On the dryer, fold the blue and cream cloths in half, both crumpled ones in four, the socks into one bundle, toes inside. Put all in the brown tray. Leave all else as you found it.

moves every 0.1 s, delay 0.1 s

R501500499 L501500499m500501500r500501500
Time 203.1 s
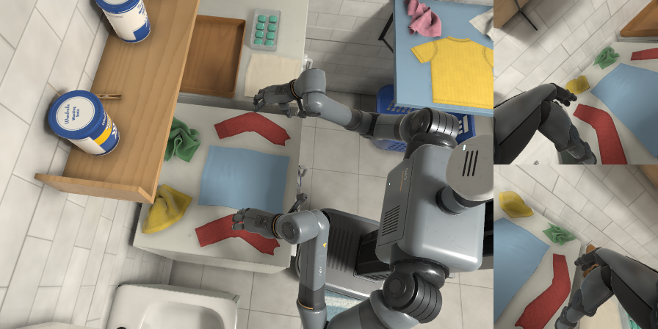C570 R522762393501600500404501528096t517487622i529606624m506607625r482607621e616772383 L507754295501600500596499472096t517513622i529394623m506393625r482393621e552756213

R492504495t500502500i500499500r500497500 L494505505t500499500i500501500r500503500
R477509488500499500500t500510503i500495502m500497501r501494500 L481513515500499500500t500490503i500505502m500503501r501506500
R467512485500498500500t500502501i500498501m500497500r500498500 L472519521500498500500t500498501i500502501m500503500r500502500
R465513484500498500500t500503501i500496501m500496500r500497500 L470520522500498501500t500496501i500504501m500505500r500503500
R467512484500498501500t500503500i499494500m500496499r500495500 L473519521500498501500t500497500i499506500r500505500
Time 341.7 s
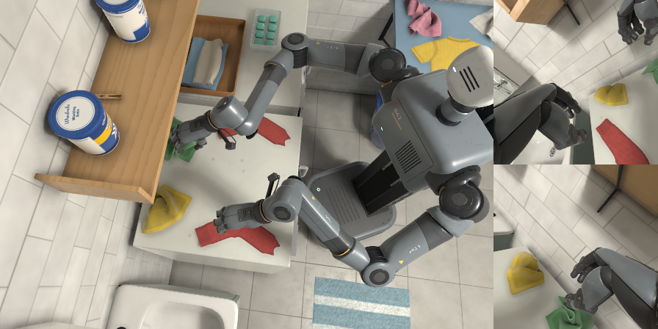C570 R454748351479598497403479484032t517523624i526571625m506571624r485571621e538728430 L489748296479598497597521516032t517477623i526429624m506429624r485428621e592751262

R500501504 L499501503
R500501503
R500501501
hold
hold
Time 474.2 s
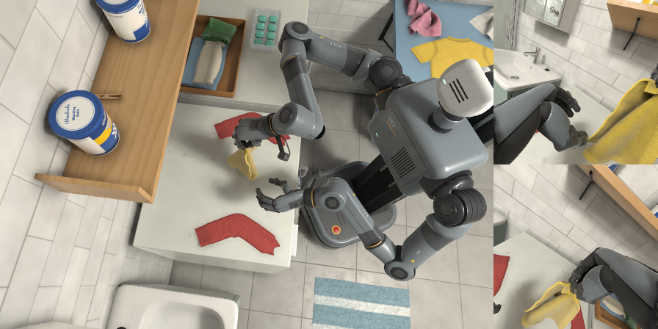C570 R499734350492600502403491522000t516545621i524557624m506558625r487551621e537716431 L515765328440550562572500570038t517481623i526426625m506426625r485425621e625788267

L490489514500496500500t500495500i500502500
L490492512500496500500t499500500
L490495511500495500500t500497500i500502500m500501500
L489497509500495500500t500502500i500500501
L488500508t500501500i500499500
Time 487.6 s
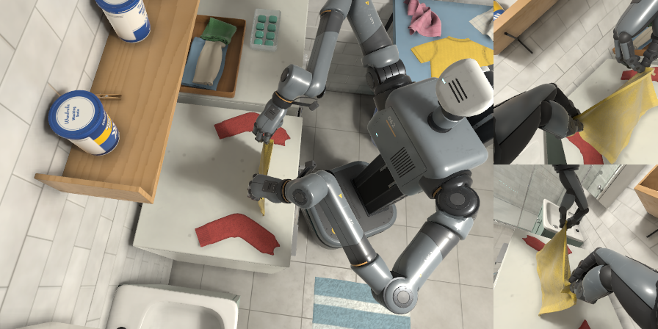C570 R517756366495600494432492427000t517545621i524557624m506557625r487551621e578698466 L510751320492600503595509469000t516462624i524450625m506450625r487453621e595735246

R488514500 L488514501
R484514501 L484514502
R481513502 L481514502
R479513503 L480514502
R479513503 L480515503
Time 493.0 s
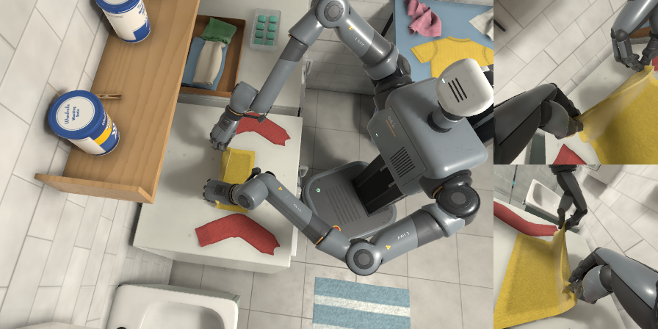C570 R480784372494600495432493427000t517545621i524557624m506557625r487551621e558685433 L474780326488599504595513471000t516462624i524450625m506450625r487453621e580744268

R516506497501500498500e503508517 L517508498502498506500
R515508498e502512520 L516509498502498505500
R513508499501500499500e501510515 L515509498501499505500
R512508498501500498500 L515509499501499506500
R512508497 L514512498502499506500
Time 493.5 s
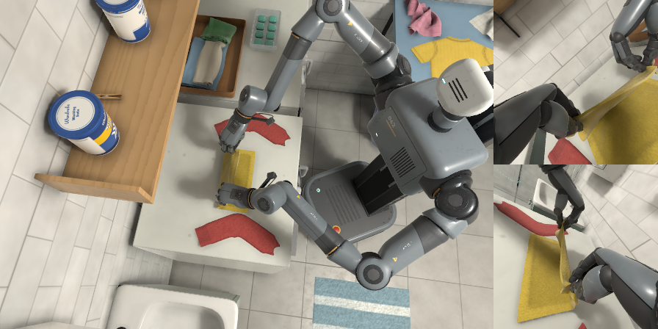C570 R488786371497600497432496427000t517545621i524557624m506557625r487551621e559689440 L483783325477597506594524474000t516462624i524450625m506450625r487453621e589752259

R512510497 L514514497502499506500
R511514499501500499500 L514517498502499506500
R511516499 L514520499501499506500
R511517498e497509502 L513521498501499506500
R511517498500500499500e497506499 L512521498502500506500
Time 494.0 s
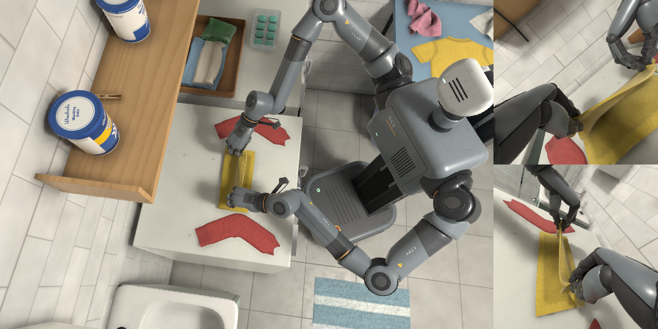C570 R494792369499600499431498427000t517545621i524557624m506557625r487551621e558695445 L490791323465593508591536477000t516462624i524450625m506450625r487453621e599762256

R509516498501499499500e496503496 L511519499502500506500
R508515499e496501494 L510517499501499506500
R506512500501500499500e496499493 L507513499502499507500
R504508500e498498496 L504510499502499506500
R502504499500500499500 L502506499
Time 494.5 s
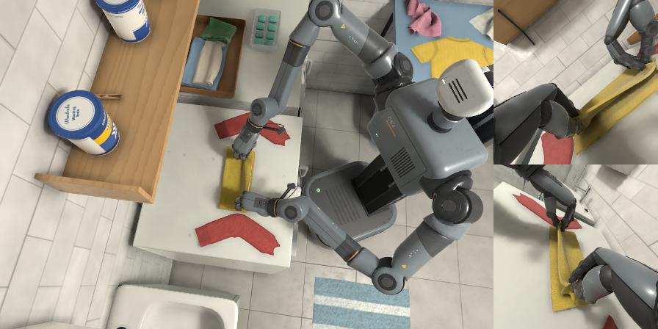C570 R498799369499600500432500427000t517545621i524557624m506557625r487551621e556696443 L495799323454588511586547480000t516462624i524450625m506450625r487453621e610774257

L501503500500500501500
hold
hold
hold
L500500500
R499501500 L499500500
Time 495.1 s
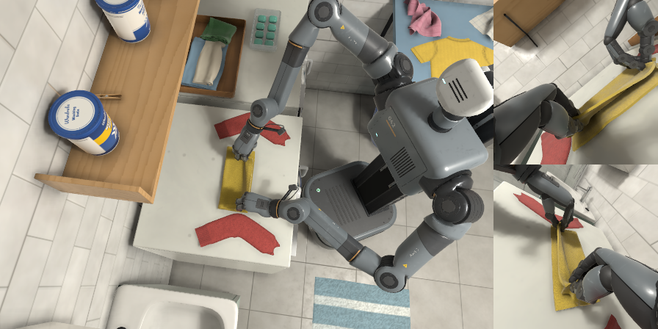C570 R499800369500600500432500427000t517545621i524557624m506557625r487551621e556696442 L495800323452587511585550481000t516462624i524450625m506450625r487453621e612776258

R497502501 L497500500
R497502501 L496501500
R497502500 L497501500
Rt503520490i499485493m500491496r500501500 Lt505469486i499517492m500510494r500499500
Rt502508497i499492497m500496498r500504500 L500500500t503483493i500506497m500502497r499494500
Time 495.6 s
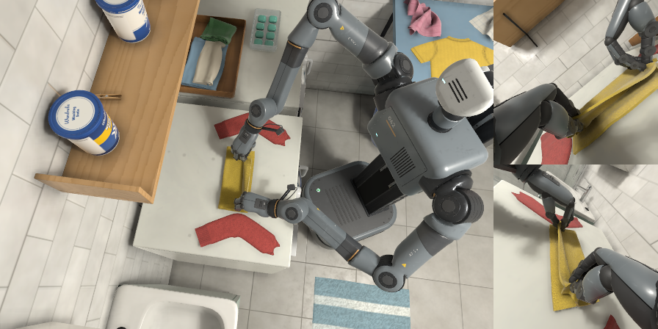C570 R498800369500600500432500427000t517545621i524557624m506557625r487551621e556696442 L494800323452587511585550481000t516461624i524450625m506450625r487453621e611776259

Rt500492501i500502499m500503499r499510500 L501500500t501495498i500498499m500496498r499493500
Rt500484502i501507500m500507500 L502499500t501507500i501493499m500490499r499485501
Rt500486502i500505500m500504500r499507500 L503500500t501503500i500496499m500495500r500495500
Rt500486502i501509501m500508501r499509500 L503499500t501509500i501491499m500491500r499493500
Rt500494500i500504500m500504500r499506500 L503499500t500504500i501495500m500496500r500498499
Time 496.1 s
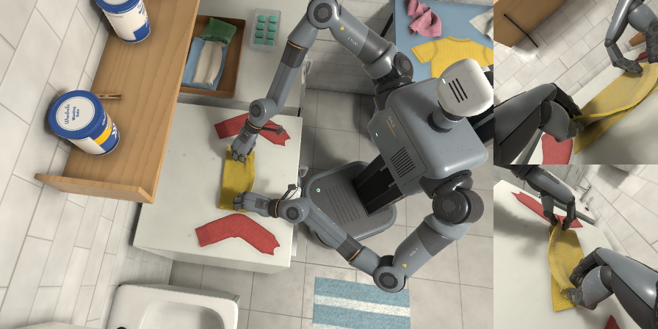C570 R498800369500600500432500427015t517531623i525562624m506562624r486561621e555696442 L495799323452587511585550481005t517464624i524443624m506442624r486441621e611775258

Rt500492500i501508500m500509500r499509500 L503498499t500508500i501491500m500492500r499492500
R500499501t500497500i500503500m500503500r500503500 L505497498500501500500t500511500i501489500m500489500r499489500
R499495501500499500500t500494500i501507500m500506500r499506500 L506494497499502498500r499490500
R498490501500498500500i500504500 L509491496499503497500i501494501
R497484502t500496500i500504500m500504500r500504500 L511487495499504496500e499479481
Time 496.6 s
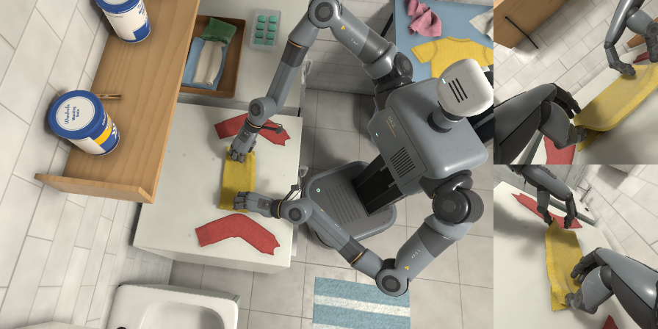C570 R497799369500600500432500426033t517522623i526571624m506571625r485571621e556695441 L497797322453588512585548479032t517477623i526429624m506429624r485429621e612774256

R496481503500498500500i500502500r500502500 L513486495499504496500e500476479
R496480503 L514485494499504496500
R496483503501498500500t500498500i500501500m500501500r500501500 L515485492499505496500
R497487502t500499500m500501500 L515485491498506495500
R498493501500499500500 L514487489498506494500
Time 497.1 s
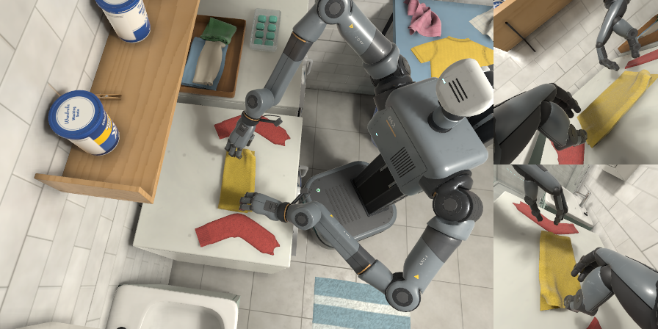C570 R495789371500600500435500424039t517519623i526574624m506574625r485574621e560685436 L505789318461591513586541470034t517478623i526427625m506428624r485428621e613762246

L514487487498507494500
L515486485497507494500
R500501500 L515486482497507495500
L516486480498507495500
L517486479498507494500
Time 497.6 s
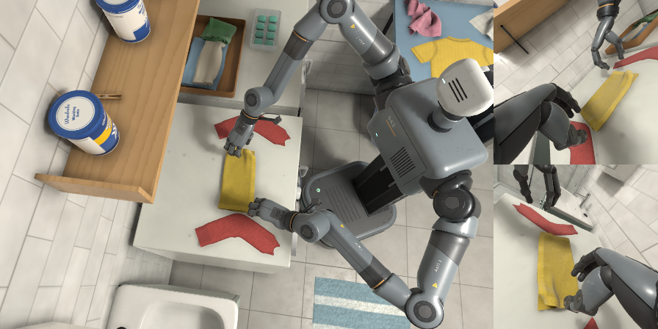C570 R495787371500600500435500424040t517519623i526575624m506575625r485575621e560683435 L514782310472595513585531457034t517478623i526427625m506428624r485428621e617744236

L517486477497506494500
L517486475497506494500
L514490480498505495500
L507495491
L502500498
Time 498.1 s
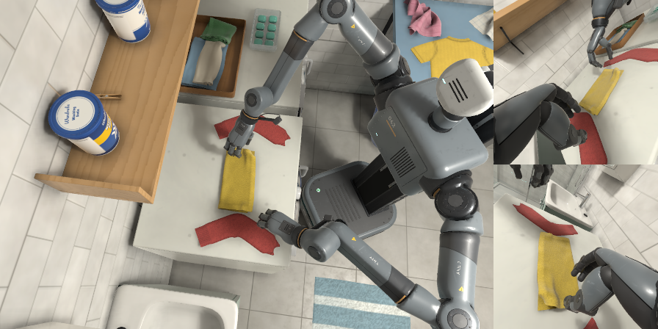C570 R495787371500600500435500424040t517519623i526575624m506575625r485575621e560682435 L522775299482598511582521447034t517478623i526427625m506428624r485428621e625726230

R500501500
hold
hold
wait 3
R500500500
hold
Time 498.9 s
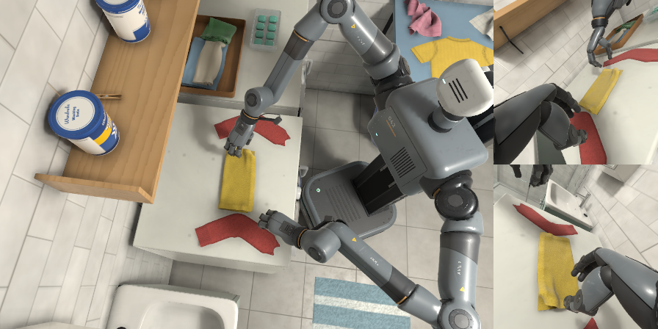C570 R495787371500600500435500424040t517519623i526575624m506575625r485575621e560682435 L522775299483598511582521447034t517478623i526427625m506428624r485428621e625725230

R500501500500500501500
Re501498499
R500501500
R501501499
Re500502504
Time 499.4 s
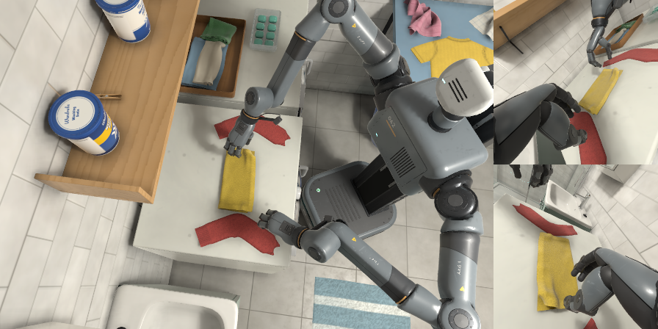C570 R495787371500600500435500424040t517519623i526575624m506575625r485575621e561682435 L522775299483598511582521447034t517478623i526427625m506428624r485428621e625725230

R499501500e500508512
Re500517523
Re500523528
Re500524526
Re501523522
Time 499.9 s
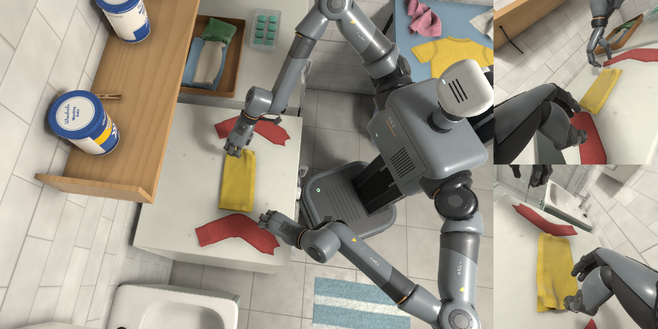C570 R495787370500600500436500423040t517519623i526575624m506575625r485575621e561688442 L522775298483598511582521447034t517478623i526427625m506428624r485428621e625725230

Re501520517
hold
hold
hold
hold
R499500502
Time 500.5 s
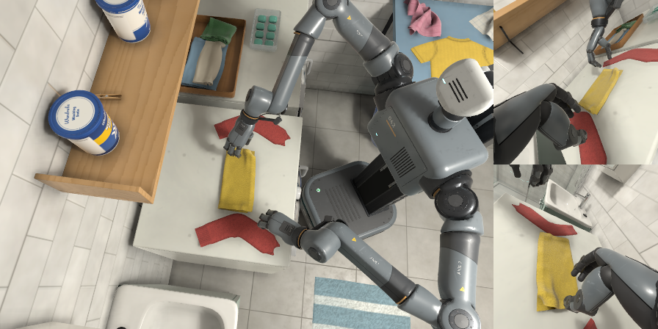C570 R495787371500600500436500423040t517519623i526575624m506575625r485575621e561696449 L522775299483598511582521447034t517478623i526427625m506428624r485428621e625725230

R497498508500501502500
R493494515502502503500
R491491523503502504500
R489488531504502505500
R488486538505503505500
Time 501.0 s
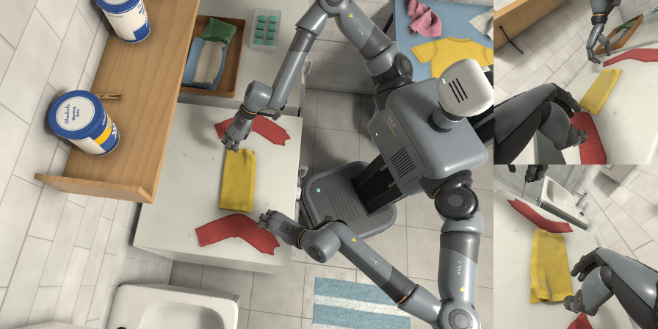C570 R492784377496600503434500425040t517519623i526575624m506575625r485575621e564696453 L522775299483598511582521447034t517478623i526427625m506428624r485428621e625725230

R488484543505504505500
R490485546505504506500
R494487549505504505500
R498490549505504503500
R502495546504503502500e527526524
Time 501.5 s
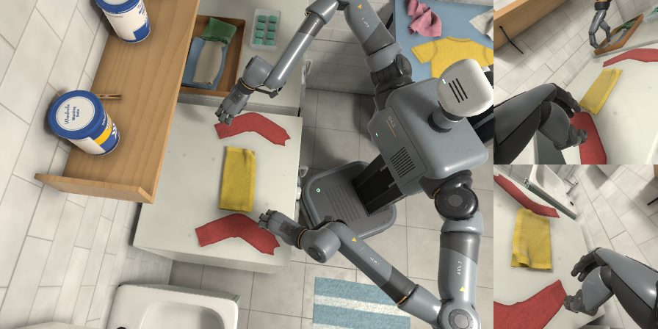C570 R487776400487598512429499429040t517519623i526575624m506575625r485575621e576701465 L522775299483598511582521447034t517478623i526427625m506428624r485428621e625725230

R507501540e526537523
R510507530501499500500e524544520
R512512522500497498500e519548514
R509515511498495497500
R503516500497495496500e502551500 Le500500499
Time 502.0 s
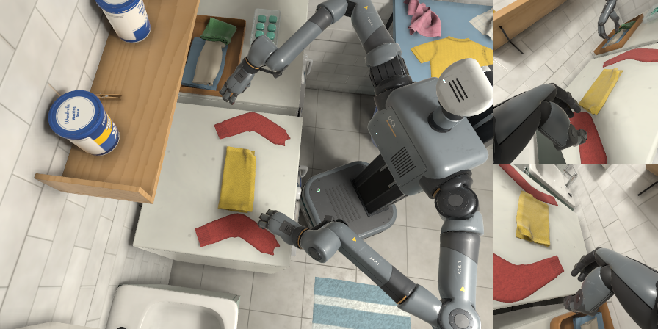C570 R491777419486598514429501429040t517519623i526575624m506575625r485575621e590721476 L522775299483598511582521447034t517478623i526427625m506428624r485428621e625725230

R497515491496494496500e491557494
R494514480495492496500e484547489
R493513475495491496500e480536486
R494510468496489496500e476533482
R496508462496487496500e474529479
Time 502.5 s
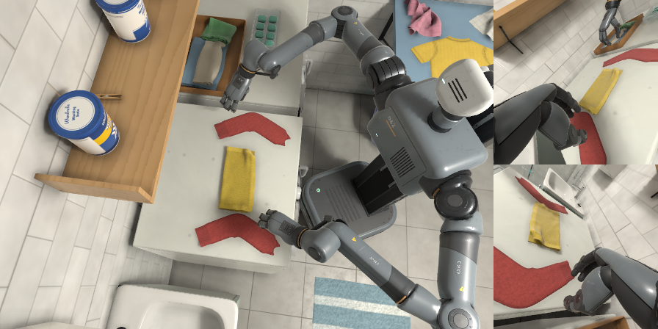C570 R490785412492600505440499420040t517519623i526575624m506575625r485575621e585745473 L522775299483598511582521447034t517478623i526427625m506428624r485428621e626726230

R498506457496486497500e473524477
R499504457497486497500e474519477
R500502457498485498500e474516476
R502499459498486499500e476513477
R503497462499487499500e479509478
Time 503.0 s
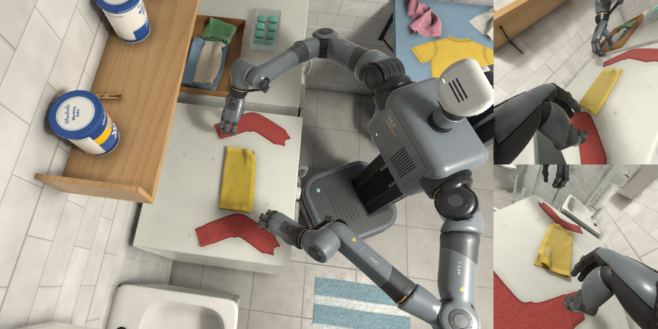C570 R489787389498600498463498407040t517519623i526575624m506575625r485575621e570758460 L522775299483598511582521447034t517478623i526427625m506428624r485428621e626726230

R504497467499488500500e481506480
R504497472499490500500e485503484
R503498479500492500500e488502487
R502498486500494500500
R501500492
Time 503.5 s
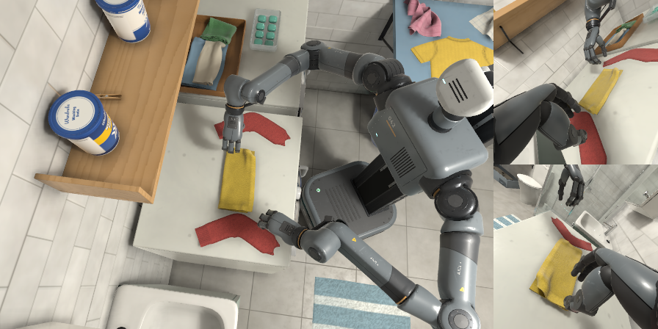C570 R491785373500600497483497401040t517519623i526575624m506575625r485575621e560761451 L522775299483598511582521447034t517478623i526427625m506428624r485428621e626726230

hold
R501501500
hold
hold
R499511498t500499500i500501500r500501500
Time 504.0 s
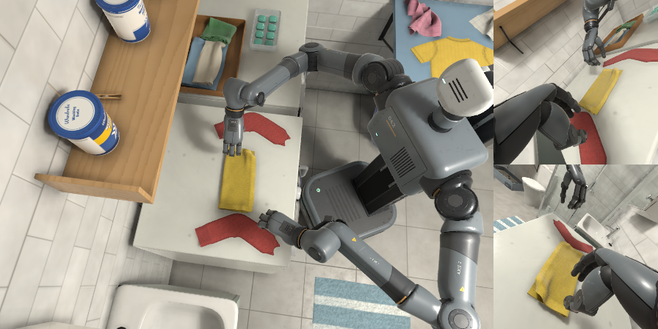C570 R491785371500600497486497401040t517519623i526575624m506575625r485575621e559761449 L522775299483598511582521447034t517478623i526427625m506428624r485428621e625726230

R499521495m500501500
R500525494
R499522495t500499500i500501500m500501500r500501500
R499520497501500501500
R500518497m500501500
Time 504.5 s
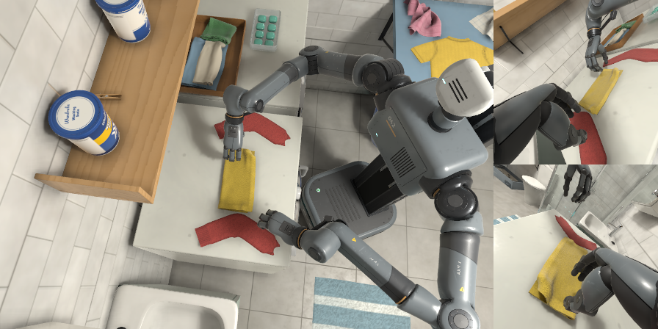C570 R491794368500600497486497401041t517518623i526576624m506576625r485576621e560764448 L522775299483598511582521447034t517478623i526427625m506428624r485428621e625726230

R500516498
R500514499
R500512499
R500511500
R500510500
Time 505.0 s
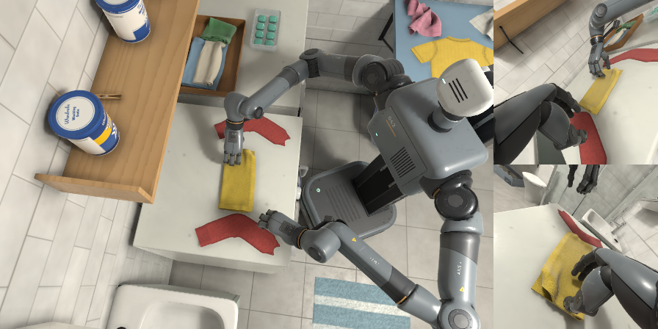C570 R491802367499600497486497401042t517518623i526576624m506577625r485576621e561766447 L522775299483598511582521447034t517478623i526427625m506428624r485428621e625726230

R500509500
R500507500
R500506500
Rt500499500
R500505500500500499500
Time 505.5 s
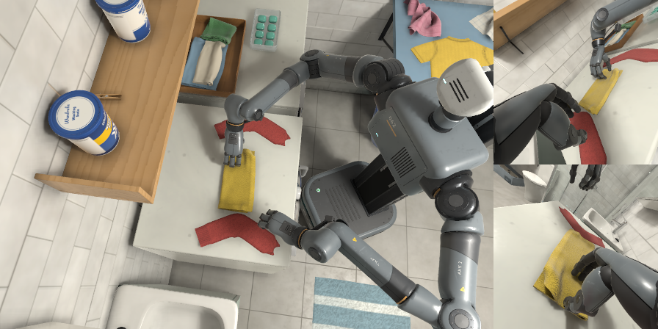C570 R491804367499600497486497401042t517517623i526576624m506576625r485576621e562767446 L523775299483598511582521447034t517478623i526427625m506428624r485428621e625726230

hold
hold
R500505501499500500500t501504500i500499500m500499500r500496500
R500506501498500500500t501515498i499493499m500496499r500495500
Rt502526494i499486497m500493498
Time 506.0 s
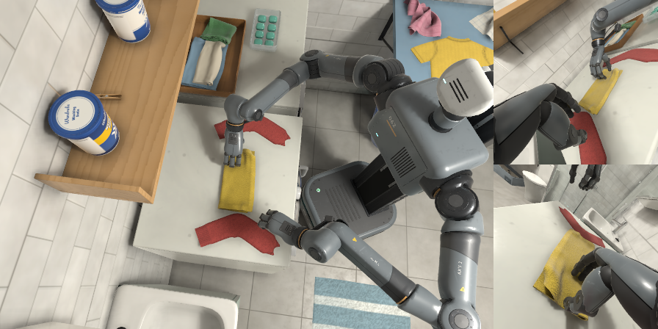C570 R491804367499600497486497401042t517517623i526576624m506576624r485576621e562767446 L523775299483598511582521447034t517478623i526427625m506428624r485428621e625726230

R500506501498500499500t503530491i499483496m500490497r500496500
R500505501498500500500t503522493i499486497m500491499r500495500
R500503501498500500500t502514495i499489498m500492499r501494500
Rt501511496m500493499r500495500
R501503501499500500500t501513495i499488497m500492499r500495500
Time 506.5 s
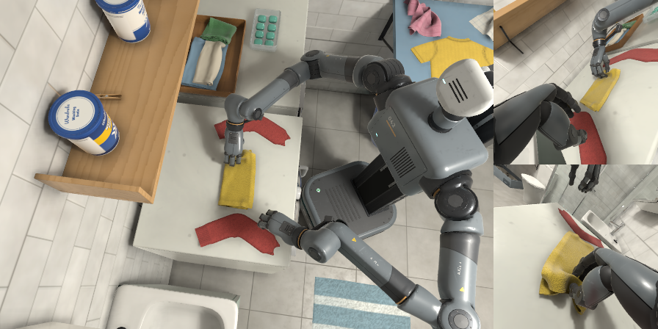C570 R491805367499600493486493401006t518542618i525563623m506566623r486567621e563768447 L522775299483598511582521447034t517478623i526427625m506428624r485428621e626726230

R500503501499500500500t501514495i499487497m500492499r500496500
R500503501499500500500i499487496r500496500
R500504501498500500500t502516493i499485495m500491497r500496500
R500504502497500500500t502517493i499485495r500496500
R500504502497500500500m500491497
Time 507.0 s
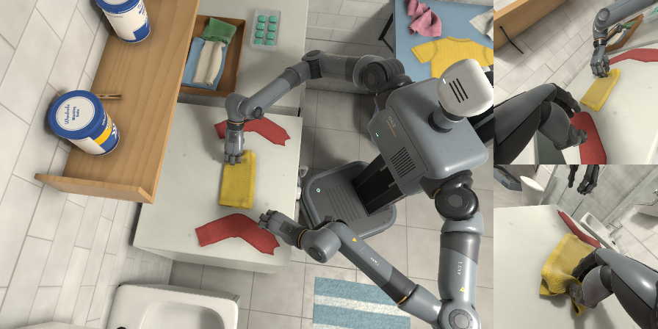C570 R491805367498600490486490401004t518542620i525562624m506563624r486561621e564769447 L523775298483598511582521447034t517478623i526427625m506428624r485428621e626726230

R501504501497500500500t502518492
Rt502518492i499483494m500490497r500498500
R500504501
Rt502519492
Rr500498500
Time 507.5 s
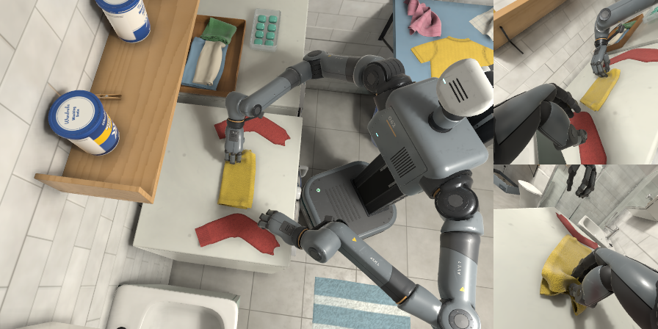C570 R491805367497599486486486402004t518542620i525562624m506562624r487557621e565770447 L523775299483598511582521447034t517478623i526427625m506428624r485428621e625726230

Rm500490496
Rt502520491i499482493m500489496
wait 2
R500496500501500499500r500499499
R500489498502500499500
R499484496502500500500
R500483495502500500500i498481493r500499500
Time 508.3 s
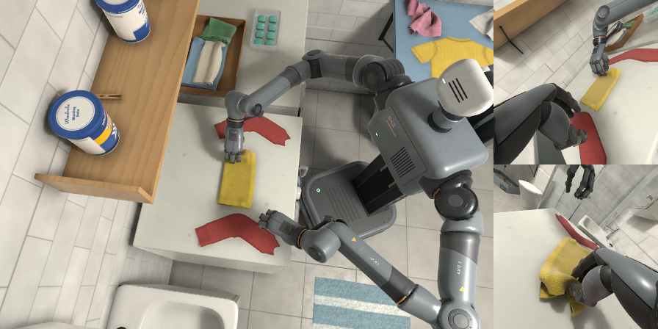C570 R491802367498599488486488402003t518542621i525562625m506562625r487555621e564769447 L522775299483598511582521447034t517478623i526427625m506428624r485428621e625726230

R500484494502500499500
R499485493503500499500t502521490
R498486491505500499500m500489496
R498486488506501499500
R498486485506501499500
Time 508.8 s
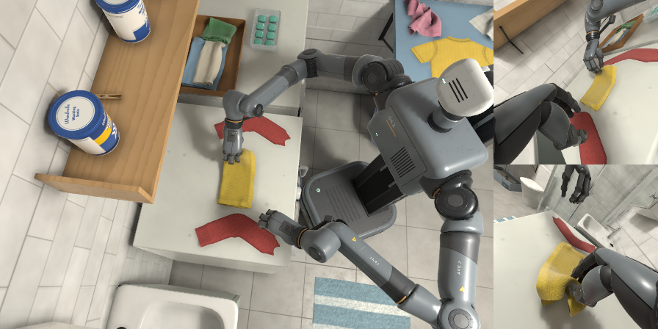C570 R490793363499600495486495401003t518542621i525561625m506561625r487555621e559765445 L522775299483598511582521447034t517478623i526427625m506428624r485428621e625726230

R498486482506500499500r500499500
R497488481507500499500t502522490i498481493
R497489480507501499500
R497492480506501499500m500489495
R498496481506500499500t503524489r500499500
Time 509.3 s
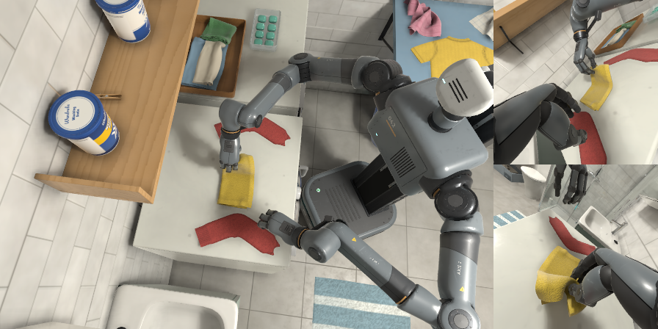C570 R488786354501600507484508402003t518541621i525560625m506560625r487554621e550760437 L522775299483598511582521447034t517478623i526427625m506428624r485428621e626726230

R497500482507500499500i498481492
R497502482507501499500m500489495
R497504482507501499500
R498506481506500499500
R498508482506500499500
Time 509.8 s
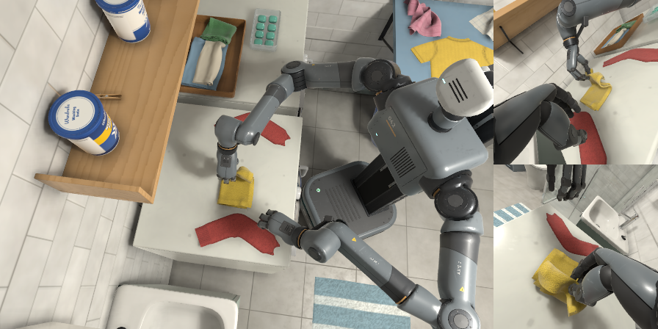C570 R487786344504598520484521403003t518541622i525560625m506560625r487553621e543756426 L522775299483598511582521447034t517478623i526427625m506428624r485428621e625726230

R497509484507501499500
R497509486507501499500
R498509488506500499500
R499510490505500500500
R499512492505500500500
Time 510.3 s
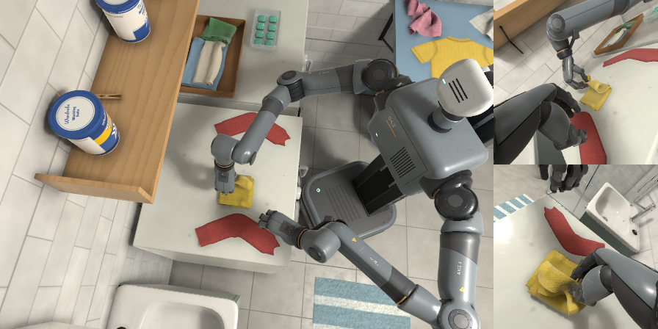C570 R486790337506595532484533407003t518540622i525560625m506560625r487553621e539754414 L522775298483598511582521447034t517478623i526427625m506428624r485428621e625726230

R499514492505500499500
R499515493505500499500
R499512495504500500500t503525488
R499509497504500500500
hold
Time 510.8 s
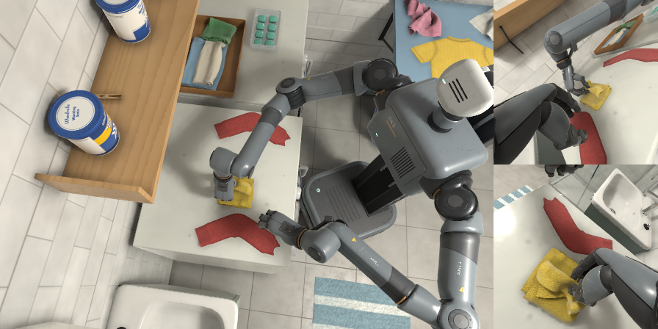C570 R485796334507591540484541410003t518540622i525560625m506559625r487553621e538753407 L522775298483598511582521447034t517478623i526427625m506428624r485428621e625726230

hold
hold
R501501500
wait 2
R500501499501500499500
R499500497t501518492i499486495m500492497r500502500
